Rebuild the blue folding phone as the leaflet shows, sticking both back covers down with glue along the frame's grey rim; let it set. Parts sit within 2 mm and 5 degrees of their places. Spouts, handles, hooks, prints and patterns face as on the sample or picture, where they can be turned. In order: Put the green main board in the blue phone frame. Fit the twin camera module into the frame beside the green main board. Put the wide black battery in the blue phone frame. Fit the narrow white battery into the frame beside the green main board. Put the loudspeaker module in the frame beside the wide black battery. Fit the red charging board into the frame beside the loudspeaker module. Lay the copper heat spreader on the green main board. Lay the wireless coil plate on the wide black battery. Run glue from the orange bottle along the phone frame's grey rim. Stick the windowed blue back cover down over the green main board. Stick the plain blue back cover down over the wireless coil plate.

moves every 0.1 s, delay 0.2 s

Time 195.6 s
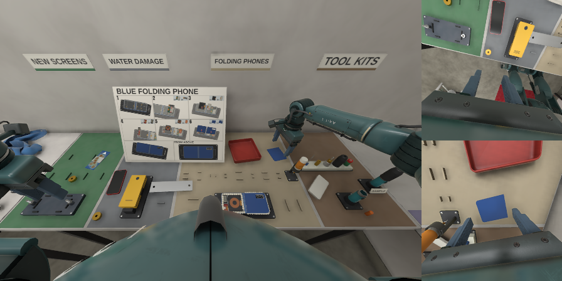C546 R583627356499600499479501598087e608555288 L404585283500600500600500500046e366545220 E500546

hold
R500512500
R501522500500499499500
R501525500
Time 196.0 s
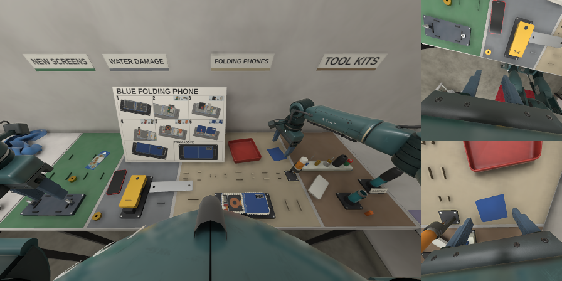C546 R584627357499600500479500598087e608555288 L404585283500600500600500500046e366545220 E500546

R501519500500499499500
R500511500
hold
hold
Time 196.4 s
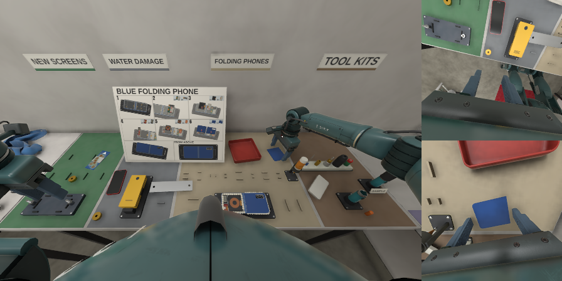C546 R584636356501600500478501598087e606559289 L404585283500600500600500500046e366545220 E500546

R500500500
hold
R500502500
R500503500
R500504500
R500503500
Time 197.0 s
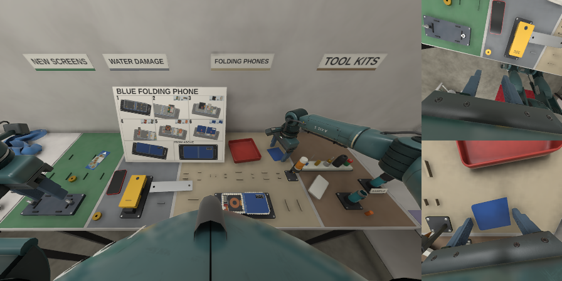C546 R584637357501600500478500598087e605559289 L404585283500600500600500500046e366545220 E500546

R500503500
R500503500
R500500500
hold
